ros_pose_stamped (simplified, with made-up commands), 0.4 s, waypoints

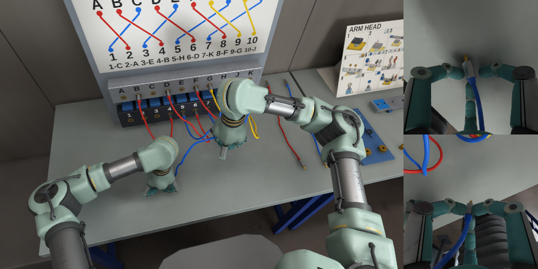R 468 -110 1030, 0 0 -100, -87 -49 0, 9, tips 0 -15 130, 10 4 131, -11 5 131. L 461 113 861, 1 14 -99, 100 0 1, 24, tips 0 23 133, 16 -10 132, -16 -9 132. Base. Camera 94 76 1698, 55 -16 -82, -23 -97 3
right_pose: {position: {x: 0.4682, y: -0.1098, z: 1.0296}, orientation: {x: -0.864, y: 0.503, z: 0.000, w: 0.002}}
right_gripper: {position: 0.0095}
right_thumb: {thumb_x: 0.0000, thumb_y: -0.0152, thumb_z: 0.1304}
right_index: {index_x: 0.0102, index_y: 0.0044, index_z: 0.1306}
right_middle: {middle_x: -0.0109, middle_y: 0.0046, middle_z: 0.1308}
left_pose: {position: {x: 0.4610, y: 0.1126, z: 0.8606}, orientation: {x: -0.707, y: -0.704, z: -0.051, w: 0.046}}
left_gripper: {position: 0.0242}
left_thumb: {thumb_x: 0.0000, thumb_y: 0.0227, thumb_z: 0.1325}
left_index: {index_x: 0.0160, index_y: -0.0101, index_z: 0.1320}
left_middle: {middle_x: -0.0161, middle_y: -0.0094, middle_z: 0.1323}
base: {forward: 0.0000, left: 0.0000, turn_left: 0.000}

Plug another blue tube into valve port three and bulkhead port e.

right_pose: {position: {x: 0.4682, y: -0.1129, z: 1.0430}, orientation: {x: -0.864, y: 0.503, z: 0.000, w: 0.002}}
right_gripper: {position: 0.0000}
right_thumb: {thumb_x: 0.0000, thumb_y: -0.0086, thumb_z: 0.1272}
right_index: {index_x: 0.0022, index_y: -0.0026, index_z: 0.1236}
right_middle: {middle_x: -0.0027, middle_y: -0.0019, middle_z: 0.1248}
left_pose: {position: {x: 0.4593, y: 0.1350, z: 0.9020}, orientation: {x: -0.727, y: -0.686, z: -0.023, w: 0.011}}
left_gripper: {position: 0.0428}
left_thumb: {thumb_x: 0.0000, thumb_y: 0.0303, thumb_z: 0.1324}
left_index: {index_x: 0.0250, index_y: -0.0151, index_z: 0.1320}
left_middle: {middle_x: -0.0251, middle_y: -0.0144, middle_z: 0.1323}
base: {forward: -0.0001, left: 0.0002, turn_left: 0.000}
